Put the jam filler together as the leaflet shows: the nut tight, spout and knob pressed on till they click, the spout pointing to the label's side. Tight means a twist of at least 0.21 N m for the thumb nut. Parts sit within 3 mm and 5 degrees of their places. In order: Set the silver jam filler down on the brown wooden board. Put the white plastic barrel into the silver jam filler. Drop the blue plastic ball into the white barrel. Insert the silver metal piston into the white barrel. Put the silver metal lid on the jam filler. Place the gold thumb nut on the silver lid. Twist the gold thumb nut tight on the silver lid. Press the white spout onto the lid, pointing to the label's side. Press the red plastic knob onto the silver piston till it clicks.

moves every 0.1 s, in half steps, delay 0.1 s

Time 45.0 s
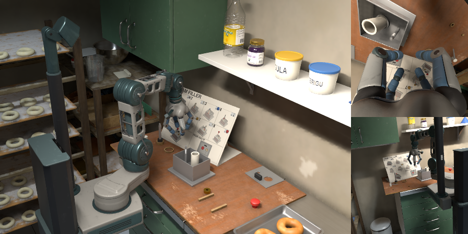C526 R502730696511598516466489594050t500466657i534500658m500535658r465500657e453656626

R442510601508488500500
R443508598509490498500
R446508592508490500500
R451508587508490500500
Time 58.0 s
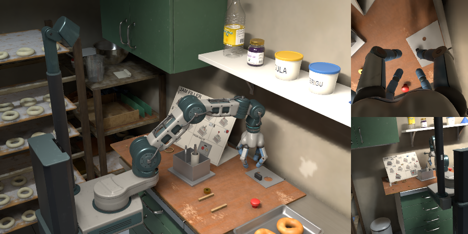C526 R586755656501600501571500430058t500461658i538500657m500538658r461500657e517680635

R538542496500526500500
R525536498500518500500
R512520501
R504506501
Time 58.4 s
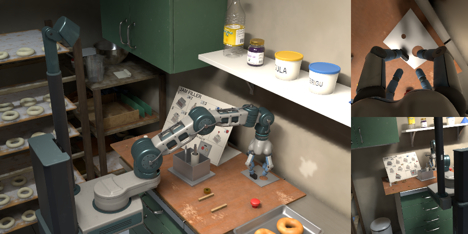C526 R594763655499600500554500416058t500461658i538500657m500538658r461500657e525692635

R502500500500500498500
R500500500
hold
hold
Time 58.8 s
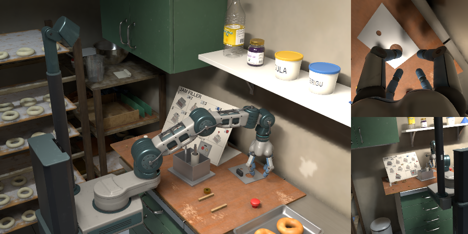C526 R595764655500600500553500415058t500461658i538500657m500538658r461500657e526693635

R479490510500502500500
R457480519500504500500
R438476527500506500500
R432480527500508500500
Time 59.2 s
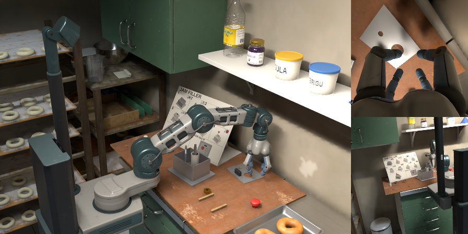C526 R590763657500600500552500414058t500461658i538500657m500538658r461500657e522688636

R436494526500508502500
R443504524500508502500
R459518517
R475524511
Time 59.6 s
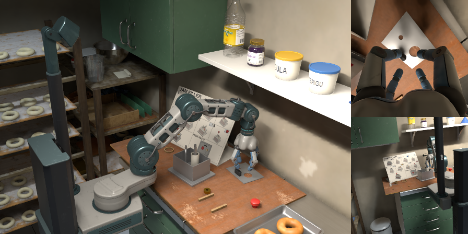C526 R577761663500600500547500412058t500461658i538500657m500538658r461500657e511678640

R487518505
R496506501500502500500
hold
R500500500500500500500
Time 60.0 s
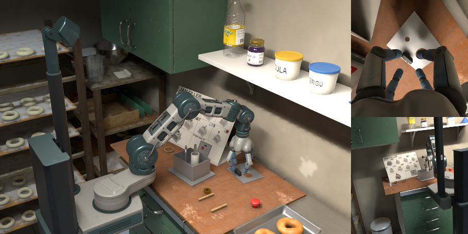C526 R574764665500600500546500411058t500461658i538500657m500538658r461500657e509677641

hold
R498508501t500503499i498500499m500496499r503500499
R491524504t500508498i490500498m500489497r510500498
R489534504t500503499i497500499m500496499r504500499
